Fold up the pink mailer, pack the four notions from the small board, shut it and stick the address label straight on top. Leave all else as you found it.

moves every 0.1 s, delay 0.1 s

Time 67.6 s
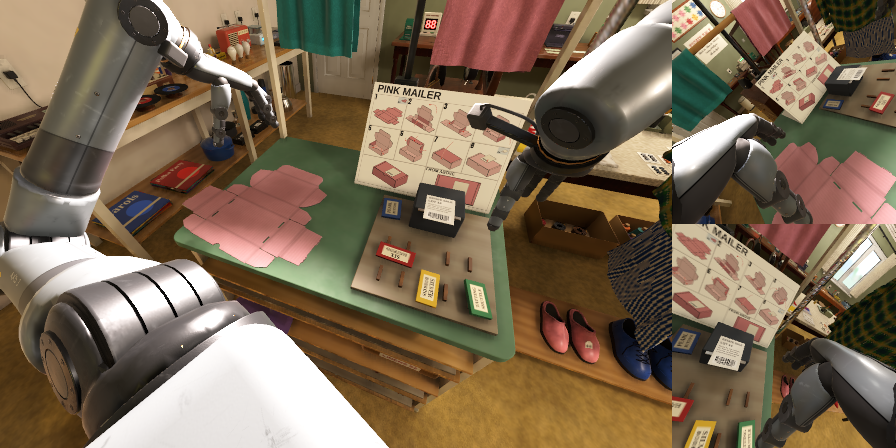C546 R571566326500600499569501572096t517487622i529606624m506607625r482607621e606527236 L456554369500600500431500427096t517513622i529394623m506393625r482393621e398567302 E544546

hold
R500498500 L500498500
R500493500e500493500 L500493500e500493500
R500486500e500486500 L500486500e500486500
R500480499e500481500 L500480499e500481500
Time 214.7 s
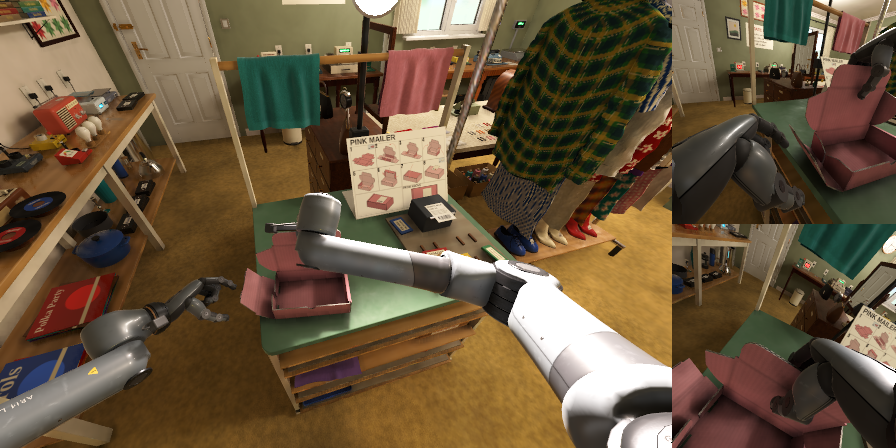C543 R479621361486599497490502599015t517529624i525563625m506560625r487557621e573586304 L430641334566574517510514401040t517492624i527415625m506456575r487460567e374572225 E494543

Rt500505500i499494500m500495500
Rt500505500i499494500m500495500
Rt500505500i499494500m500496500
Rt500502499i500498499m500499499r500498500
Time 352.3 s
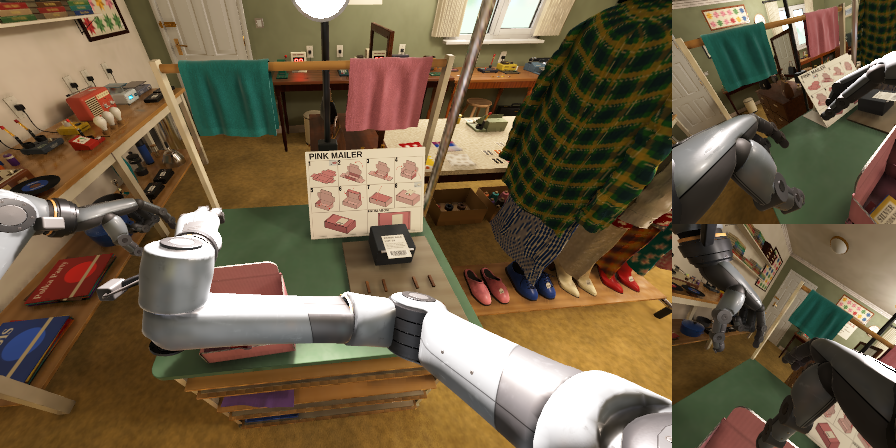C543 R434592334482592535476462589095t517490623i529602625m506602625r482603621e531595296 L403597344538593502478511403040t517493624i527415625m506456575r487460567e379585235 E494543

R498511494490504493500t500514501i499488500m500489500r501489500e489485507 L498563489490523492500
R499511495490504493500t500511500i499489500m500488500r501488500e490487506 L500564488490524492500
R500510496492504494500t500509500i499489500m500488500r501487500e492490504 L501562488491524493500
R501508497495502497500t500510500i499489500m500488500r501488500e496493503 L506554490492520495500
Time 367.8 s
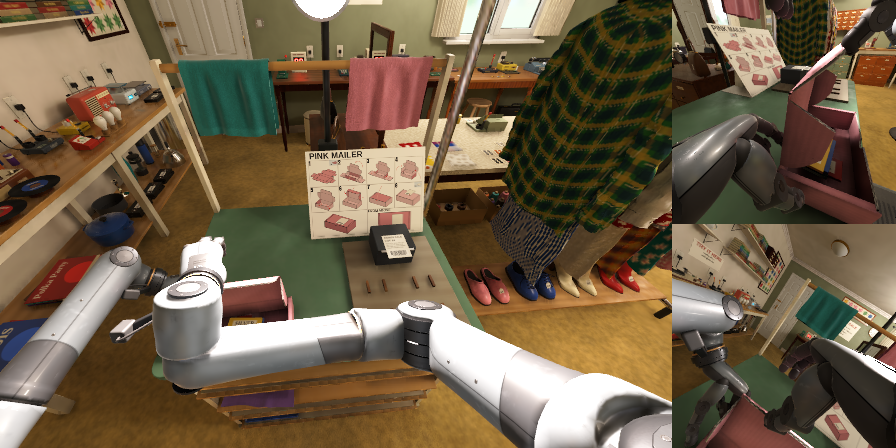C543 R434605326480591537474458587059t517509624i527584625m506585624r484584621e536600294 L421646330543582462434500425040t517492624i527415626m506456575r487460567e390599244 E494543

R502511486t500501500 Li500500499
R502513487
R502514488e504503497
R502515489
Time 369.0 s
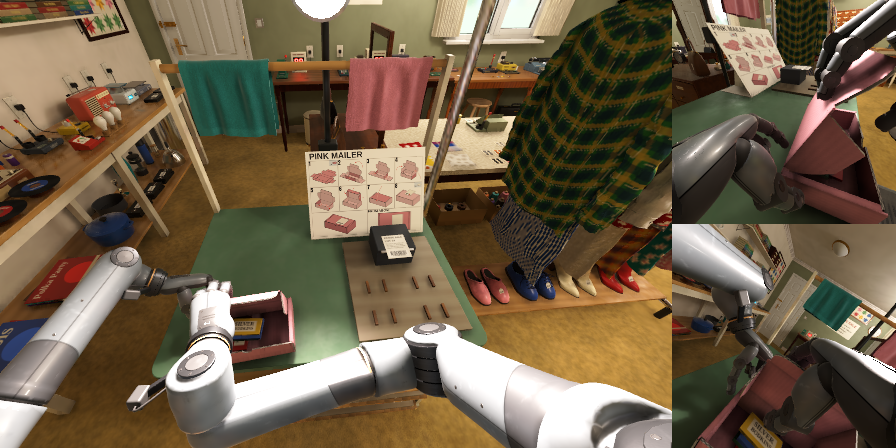C543 R436625314480590538474457587060t517509624i527586625m506585624r484584621e541607287 L421646330543582462433500425040t517492624i527415625m506456575r487460567e390599244 E494543

R499515503498500500500
R499515506
R499514509
R499513508498499499500i500495500r500499499
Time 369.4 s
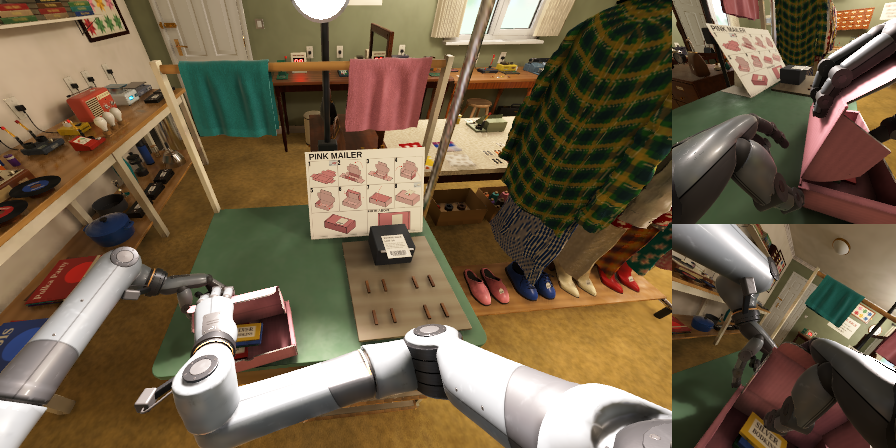C543 R435629315479590538475457587061t517509624i527587625m506586624r484586621e540607288 L421646331543582462433500425040t517493624i527415625m506456575r487460567e390599245 E494543

R500512506
Ri499493500m500497501
Rm500497500r500498500
Ri499492500r500497500
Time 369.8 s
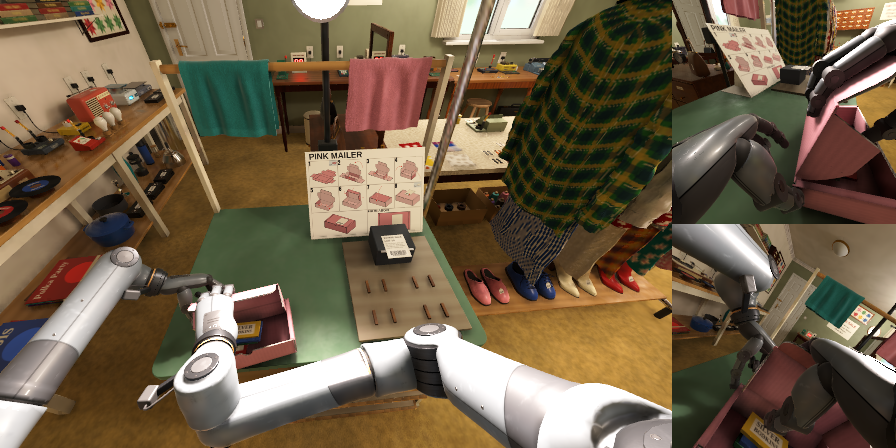C543 R435629316480590539474456586061t517509624i527587624m506587625r484586621e540607288 L421646331543582462433500425040t517493624i527415625m506456575r487460567e390600245 E494543

R500508504m500496500
R500506505i499492501r500497500
R500504505i499491501r500497500
R500502504
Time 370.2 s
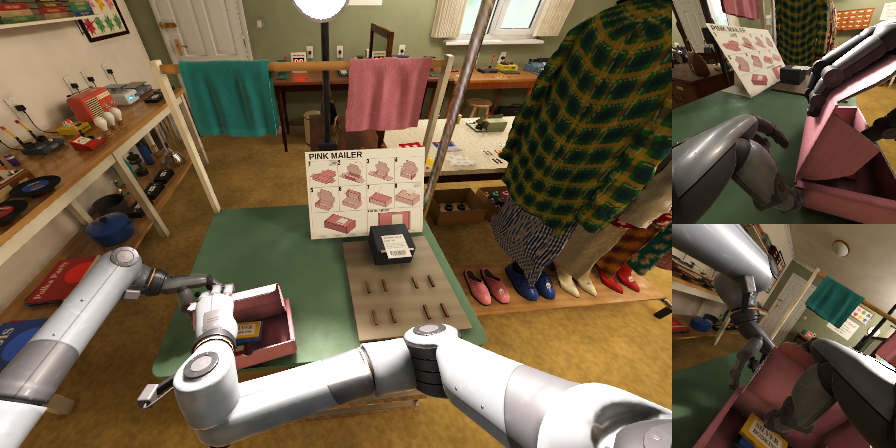C543 R435629316480590539474457586060t517509624i527586624m506585625r484585621e540607288 L421646330543582462433500425040t517493624i527415625m506456575r487460567e390599245 E494543

R500500504m500498499
R500496505m500500499r500500501
R500492505m500502500r500501500
R500487504i500498500
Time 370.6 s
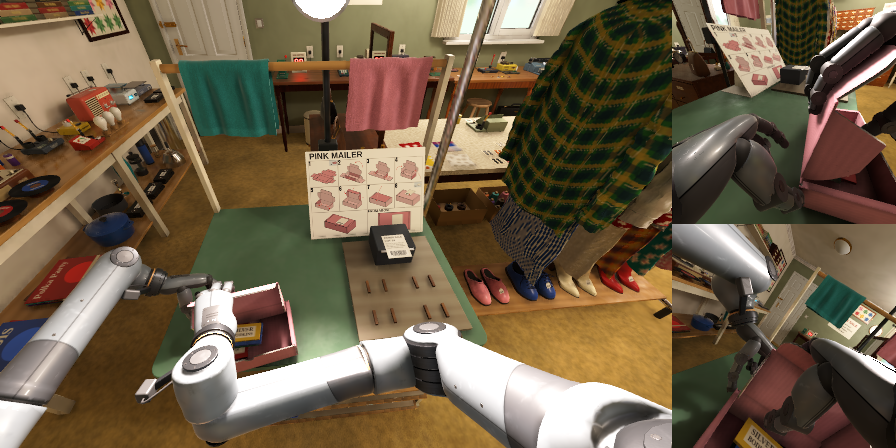C543 R435627317480591538474458587056t517509624i527580625m506582624r484583621e540606288 L421646330543582462433500425040t517493624i527415625m506456575r487460567e390599244 E494543

R500481503497499500500i500503500r500501500e498494506
R499478502495498499500i501506500e496493507
R499473503491497497500e493492506
R499470502486495495500e490492506
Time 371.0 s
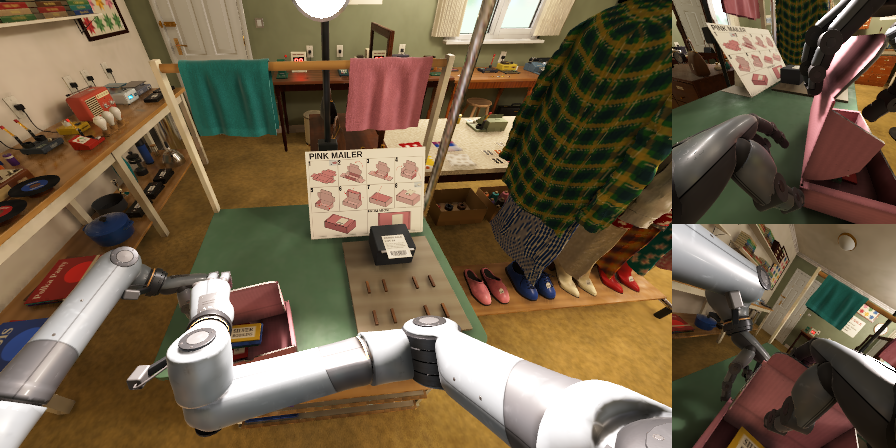C543 R435620318481592533472462588057t517509624i527581625m506584625r484585621e539604290 L421646330543582462433500425040t517493624i527415625m506456575r487460567e390599244 E494543

R498469504485494495500e487489507
R497473507485495495500e487484512
R496479513487496495500e489477517
R495486516490496496500e493477518
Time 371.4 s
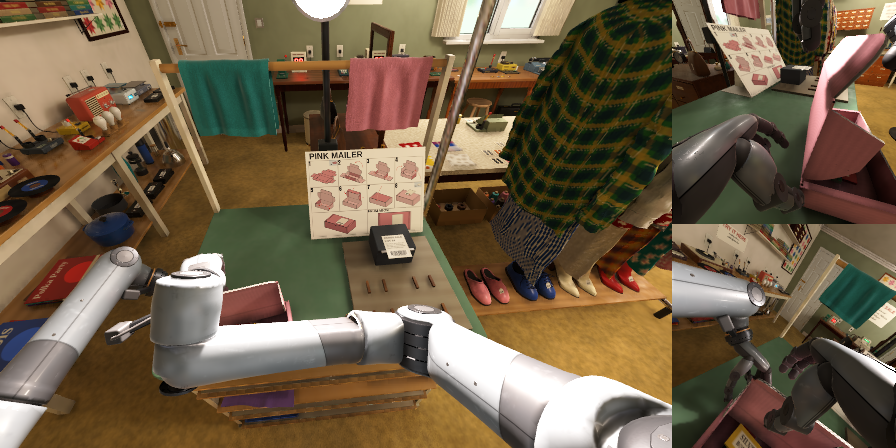C543 R434608319486598511464484592058t517509624i527584625m506584625r484585621e535599294 L421646330543582462433500425040t517493624i527415625m506456575r487460567e390599244 E494543

R496493511e497485511
R499498504
R500499499500500500500
hold
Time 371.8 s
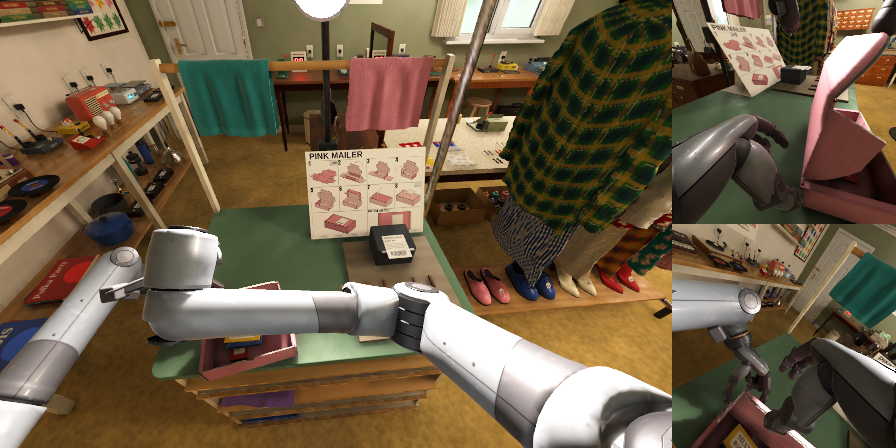C543 R433605323489599502460494591058t517509624i527584625m506584625r484585621e533593298 L421646330543582462434500425040t517493624i527415625m506456575r487460567e391599244 E494543

R500500500
hold
hold
R500500501 L500500495500497500500
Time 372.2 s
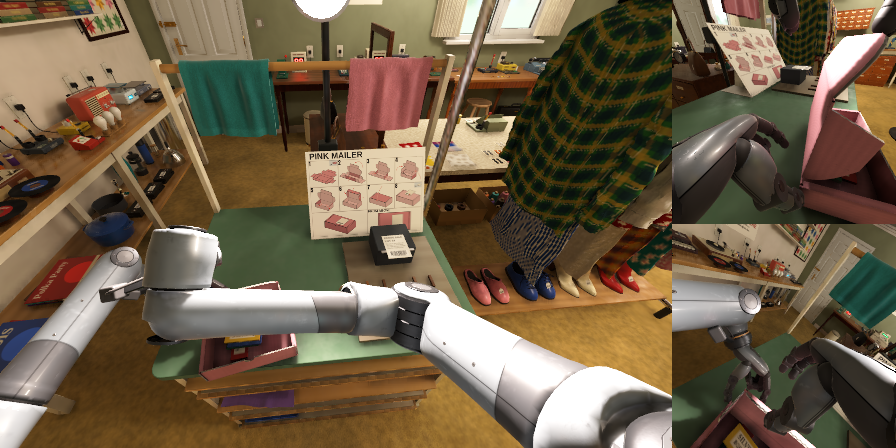C543 R433604323489599502460494591058t517509624i527584625m506584625r484585621e533593298 L421646330543582462433500425040t517493624i527415625m506456575r487460567e391599244 E494543

R499499502501500501500e503494506 L500500489500495500500
R499499502502501501500e504491509 L500500487500495500500
R500499503e503491508 L500499488500495500500
R500501502501500500500e503493506 L500500488500495500500
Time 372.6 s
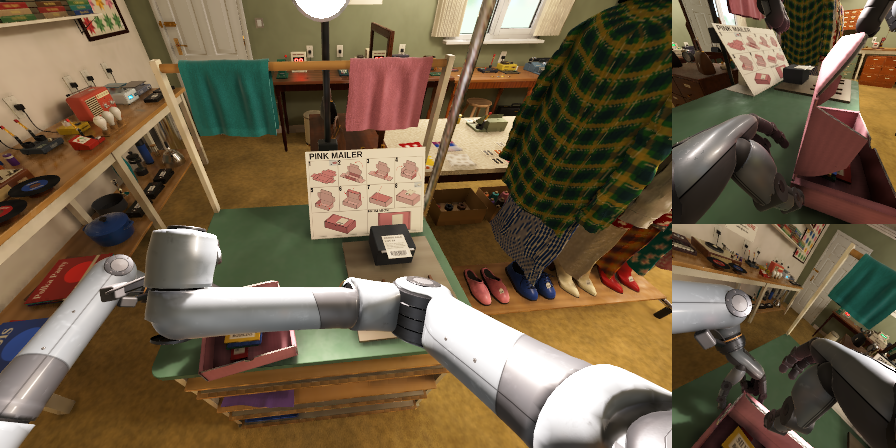C543 R432604324488599503461492592058t517509624i527584625m506584625r484585621e533590301 L421646327545582465438500422040t517493624i527415625m506456575r487460567e390600239 E494543

R500502501e503494505 L499500489500495499500
R500502500e503494505 L500500492499497499500
R500503500e503494505 L500500497500498500500
R500504501e503497503
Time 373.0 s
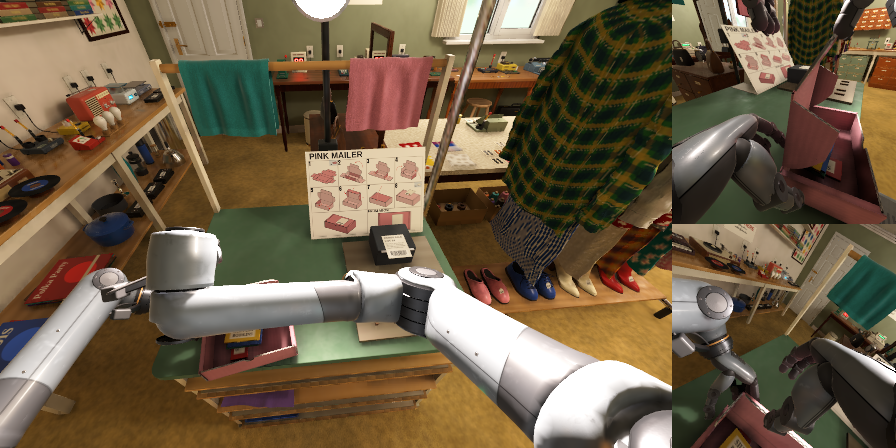C543 R432604325489599504461491592059t517509624i527584625m506584625r484585621e535587303 L421646323547582467443500418040t517493624i527415625m506456575r487460567e389600232 E494543

R500504501 L500500500
L500500500
Rt500500499
hold
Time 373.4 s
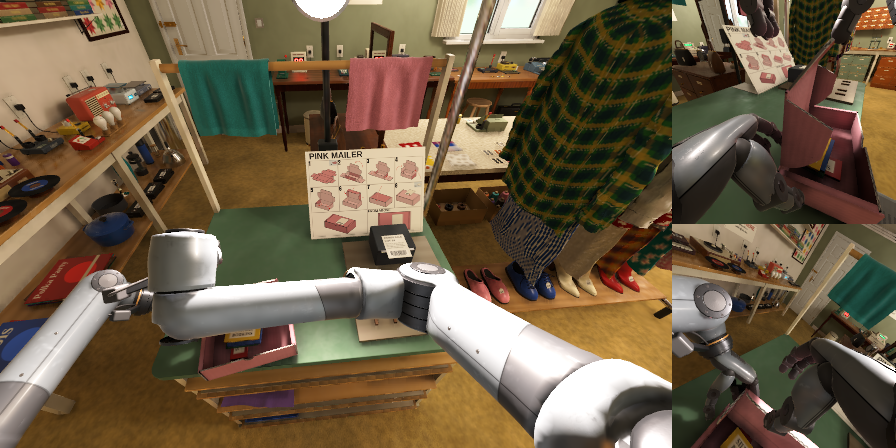C543 R432605325488599504461492592059t517509624i527584625m506584625r484585621e535586304 L421646322547582468444500417040t517493624i527415625m506456575r487460567e389600231 E494543

hold
Rt500501500
hold
R500500500
R500497501
R500496502t500501501
